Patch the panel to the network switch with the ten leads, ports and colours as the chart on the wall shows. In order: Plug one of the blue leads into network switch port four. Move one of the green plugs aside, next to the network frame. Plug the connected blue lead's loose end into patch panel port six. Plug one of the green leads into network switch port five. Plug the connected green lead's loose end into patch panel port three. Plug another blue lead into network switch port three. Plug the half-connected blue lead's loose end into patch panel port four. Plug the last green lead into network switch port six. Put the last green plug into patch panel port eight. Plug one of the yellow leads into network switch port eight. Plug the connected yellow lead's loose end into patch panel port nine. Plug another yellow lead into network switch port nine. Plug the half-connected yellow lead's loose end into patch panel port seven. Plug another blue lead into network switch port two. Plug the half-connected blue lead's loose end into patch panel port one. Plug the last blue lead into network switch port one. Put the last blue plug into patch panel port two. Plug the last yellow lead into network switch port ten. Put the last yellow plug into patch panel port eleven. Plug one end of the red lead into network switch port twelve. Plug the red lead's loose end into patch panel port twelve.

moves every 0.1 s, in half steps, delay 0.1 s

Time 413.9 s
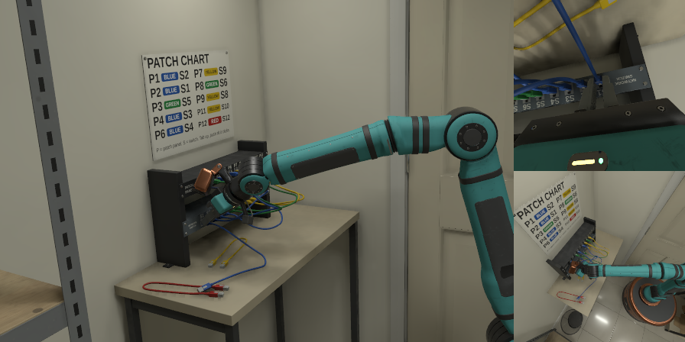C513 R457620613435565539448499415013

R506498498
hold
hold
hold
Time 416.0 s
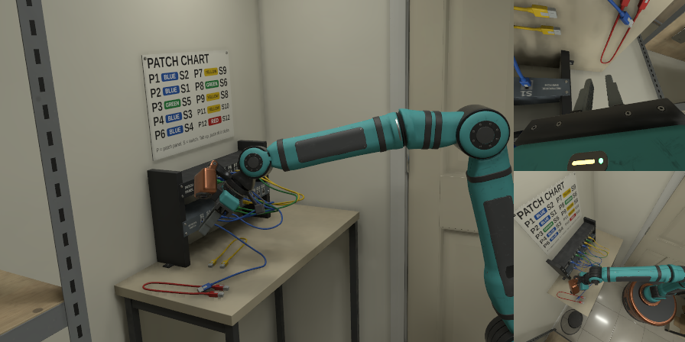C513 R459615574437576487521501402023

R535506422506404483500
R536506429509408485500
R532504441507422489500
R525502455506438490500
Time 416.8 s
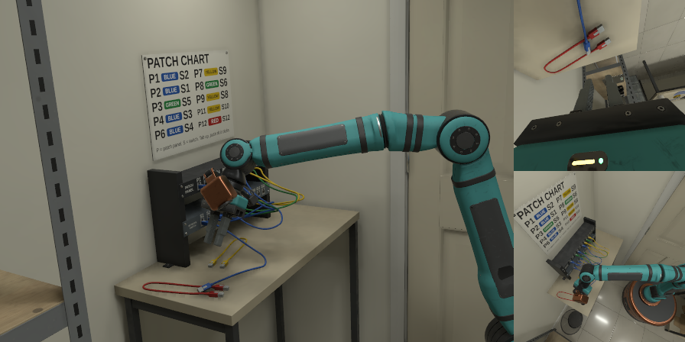C513 R467617557468585458580501440023

hold
hold
E492500
E469500
E436500
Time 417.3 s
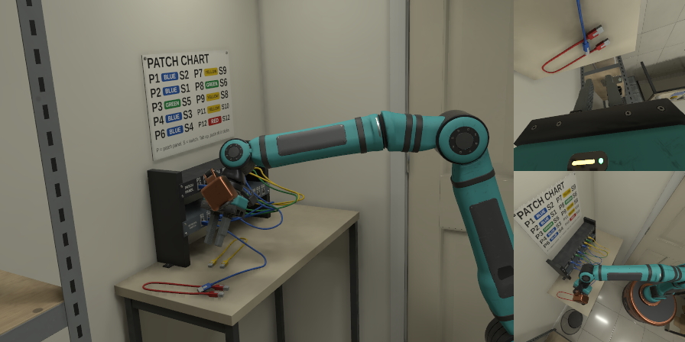C513 R467617557468585457581500441023

E404500
E383500
E380500
E396500
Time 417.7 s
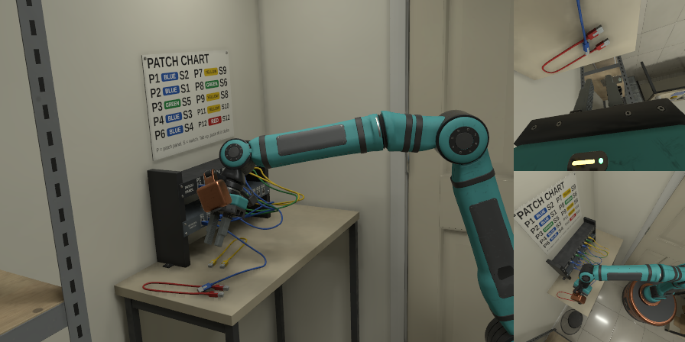C513 R467617557468585457581500441023

E428500
hold
hold
hold
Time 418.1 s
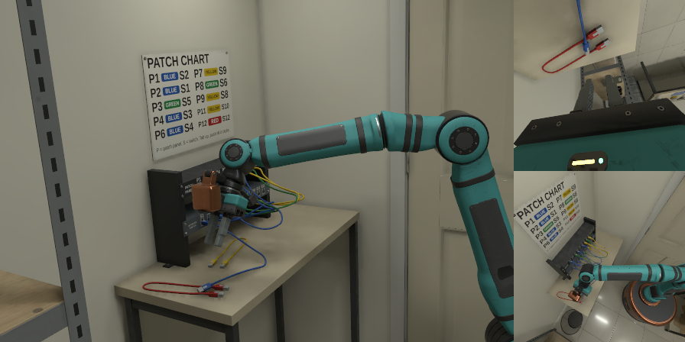C513 R467617557468585457581500441023

hold
hold
hold
R503500500501502502497
R502514499506506508500
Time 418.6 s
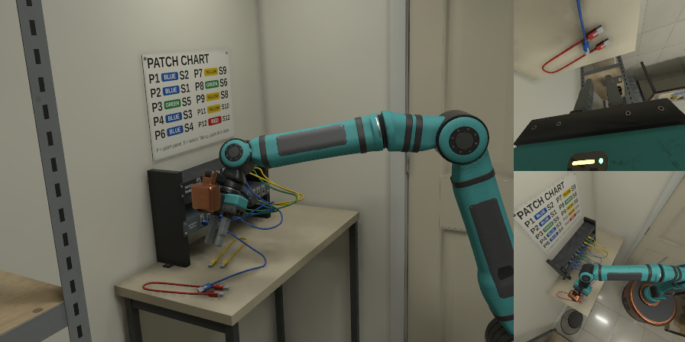C513 R467617557468585458581500441020

R502532499514510519500
R502558499526518531500
R500578500535524542500
R497594503539526545500
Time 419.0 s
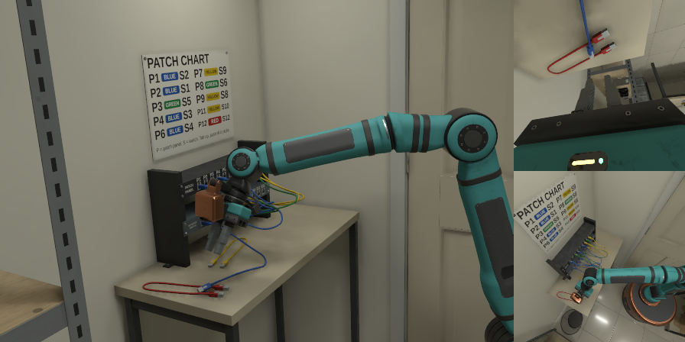C513 R466625557454584470574517435020

R491600502540524542500
R483588502530516532500
R479570501
R483542503507504510500
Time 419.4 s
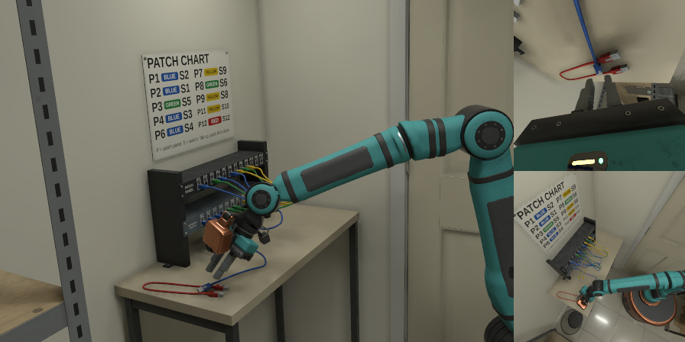C513 R464640557437577489562541434020

R492522503
hold
hold
hold
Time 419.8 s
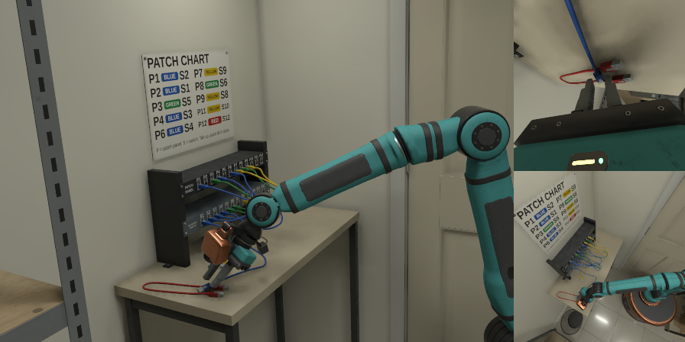C513 R462643557436576491561543433020

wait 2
R500500500
R497504500
R494506500
R494508500
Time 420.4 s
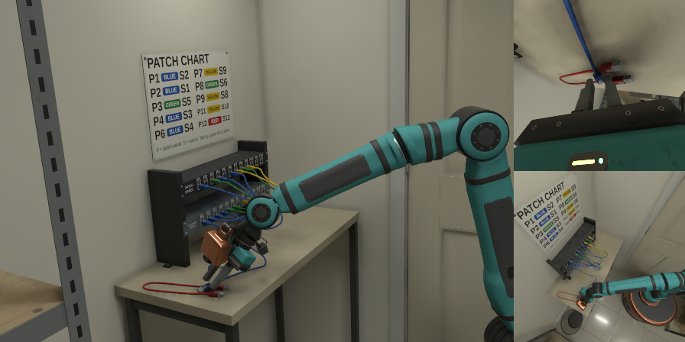C513 R462644557436576491561543433020

R496508502
R496506502
R499504501
hold
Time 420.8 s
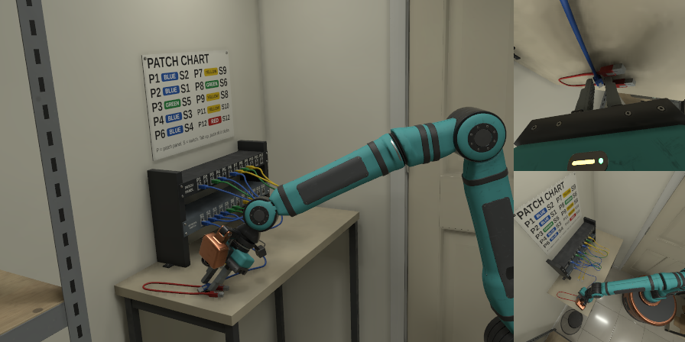C513 R461645557436576491561543433020

R503496500
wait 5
R501496501500500500480
hold
hold
hold
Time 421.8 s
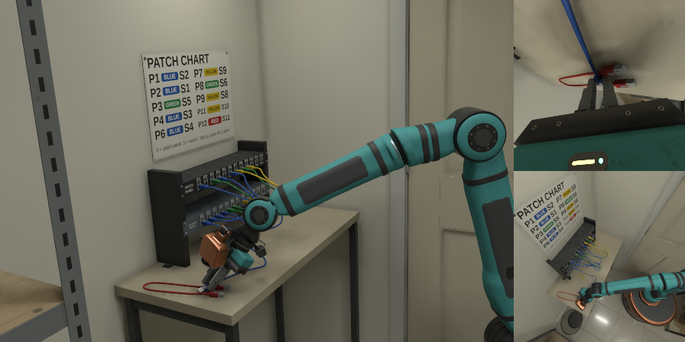C513 R461645558436576491561543433013

hold
hold
R503498500493500493500
R503498500482500487500
R501498501474500478500
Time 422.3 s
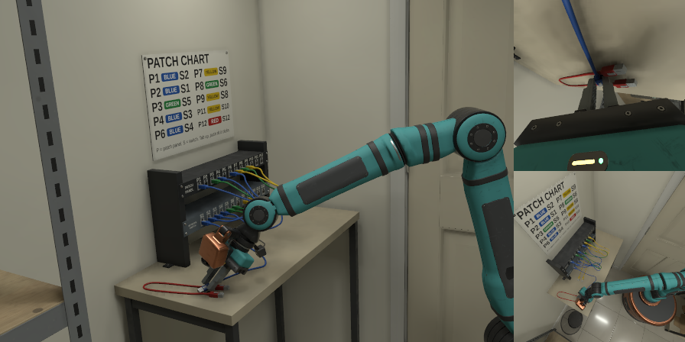C513 R461645558437577489562541433013

R500498503468500476500
R500498503465500473500
R499496501465500473500
R500496500466500475500
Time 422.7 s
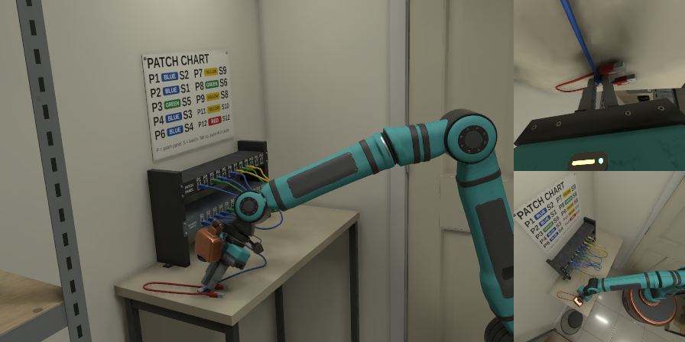C513 R461645558448582476565521427013

R500498500470500476500
R501498499479500484500
R503496500
hold
